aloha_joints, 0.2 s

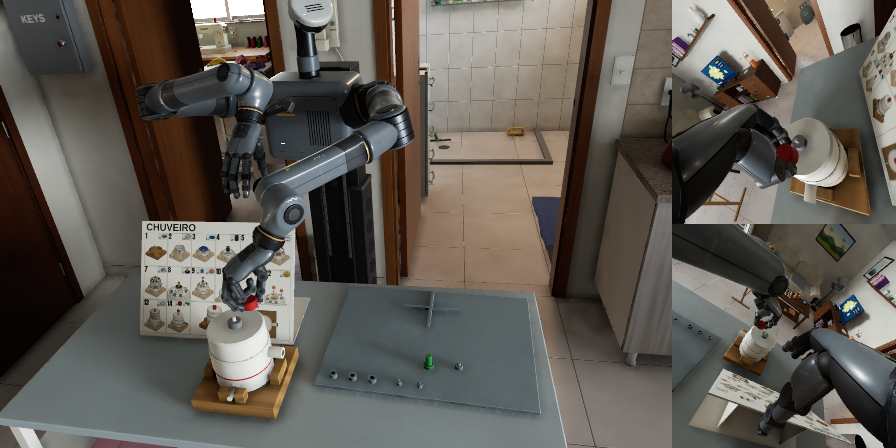R joints 93 48 -59 103 -111 94 -108, 505 24 1231, 0 0 -100, 100 0 0, 96, tips 17 -13 122, 29 106 123, 6 107 125, -18 107 121. L joints 86 45 -85 67 106 -45 -12, 741 110 1075, 0 1 -100, -69 72 1, 24, tips 15 -26 123, 25 -66 124, 6 -66 125, -13 -42 57. Torso joints 744. Camera 1485 629 1717, -81 -33 -48, -34 94 -8
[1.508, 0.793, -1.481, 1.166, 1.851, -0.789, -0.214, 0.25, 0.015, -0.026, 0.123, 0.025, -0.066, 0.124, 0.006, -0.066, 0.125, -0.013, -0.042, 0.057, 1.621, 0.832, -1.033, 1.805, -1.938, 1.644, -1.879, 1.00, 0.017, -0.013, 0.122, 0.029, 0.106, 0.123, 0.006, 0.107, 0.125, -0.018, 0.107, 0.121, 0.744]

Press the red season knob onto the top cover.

[1.520, 0.695, -1.463, 1.064, 1.838, -0.807, -0.210, 0.10, 0.024, -0.072, 0.099, 0.023, -0.041, 0.114, 0.006, -0.042, 0.113, -0.013, -0.043, 0.056, 1.623, 0.828, -1.033, 1.802, -1.939, 1.644, -1.879, 1.00, 0.017, -0.013, 0.122, 0.029, 0.106, 0.124, 0.006, 0.107, 0.125, -0.018, 0.107, 0.121, 0.744]
